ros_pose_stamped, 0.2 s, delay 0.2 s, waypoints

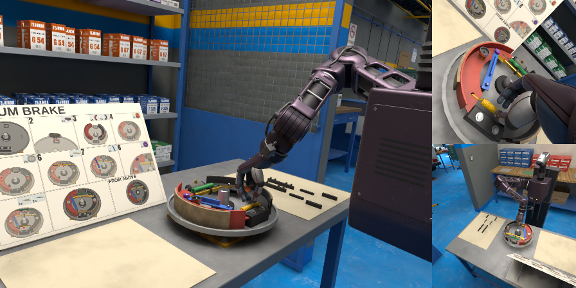R 394 3 87, -12 -2 -99, 98 18 -12, 10, tips 13 29 103, 19 52 104, 5 52 104, -8 34 55, -18 33 50. Base. Camera -137 550 378, 76 -61 -22, -61 -79 8
pose: {position: {x: 0.3940, y: 0.0027, z: 0.0871}, orientation: {x: -0.637, y: -0.768, z: 0.045, w: 0.040}}
gripper: {position: 0.0103}
thumb: {thumb_x: 0.0130, thumb_y: 0.0291, thumb_z: 0.1026}
index: {index_x: 0.0193, index_y: 0.0520, index_z: 0.1045}
middle: {middle_x: 0.0050, middle_y: 0.0520, middle_z: 0.1041}
ring: {ring_x: -0.0082, ring_y: 0.0337, ring_z: 0.0547}
little: {little_x: -0.0181, little_y: 0.0327, little_z: 0.0496}
base: {forward: 0.0000, left: 0.0000, turn_left: 0.000}

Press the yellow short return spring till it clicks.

pose: {position: {x: 0.3940, y: 0.0029, z: 0.0839}, orientation: {x: -0.637, y: -0.768, z: 0.045, w: 0.040}}
gripper: {position: 0.0188}
thumb: {thumb_x: 0.0127, thumb_y: 0.0236, thumb_z: 0.1047}
index: {index_x: 0.0203, index_y: 0.0552, index_z: 0.1056}
middle: {middle_x: 0.0051, middle_y: 0.0549, middle_z: 0.1059}
ring: {ring_x: -0.0082, ring_y: 0.0338, ring_z: 0.0552}
little: {little_x: -0.0180, little_y: 0.0327, little_z: 0.0499}
base: {forward: 0.0000, left: 0.0009, turn_left: -0.001}
